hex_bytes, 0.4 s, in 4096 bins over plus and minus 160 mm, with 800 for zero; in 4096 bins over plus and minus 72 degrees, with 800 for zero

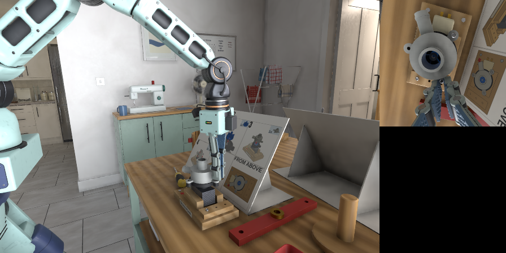R 70 250 564, 0 100 0, 56 0 83, 7. Base. Camera 374, -1 20 98, 100 4 0

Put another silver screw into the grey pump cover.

7FF801833800800800FF6800800800
